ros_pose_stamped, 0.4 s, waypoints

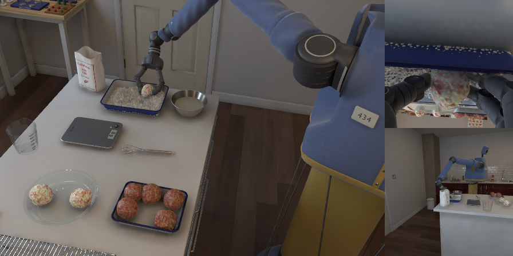R -55 -1001 940, 64 29 -71, -42 91 -1, 44, tips 0 -34 176, 15 32 178, -15 33 178. Base. Camera 1088 -60 1890, -67 -40 -62, -55 83 6
pose: {position: {x: -0.0547, y: -1.0010, z: 0.9397}, orientation: {x: -0.202, y: 0.903, z: 0.077, w: 0.372}}
gripper: {position: 0.0441}
thumb: {thumb_x: 0.0000, thumb_y: -0.0341, thumb_z: 0.1764}
index: {index_x: 0.0152, index_y: 0.0320, index_z: 0.1780}
middle: {middle_x: -0.0152, middle_y: 0.0329, middle_z: 0.1779}
base: {forward: 0.0000, left: 0.0000, turn_left: 0.000}

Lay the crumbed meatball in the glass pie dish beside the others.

pose: {position: {x: -0.0491, y: -1.0001, z: 0.9745}, orientation: {x: -0.214, y: 0.905, z: 0.080, w: 0.359}}
gripper: {position: 0.0296}
thumb: {thumb_x: 0.0000, thumb_y: -0.0298, thumb_z: 0.1755}
index: {index_x: 0.0152, index_y: 0.0288, index_z: 0.1775}
middle: {middle_x: -0.0152, middle_y: 0.0293, middle_z: 0.1769}
base: {forward: 0.0000, left: 0.0001, turn_left: 0.000}
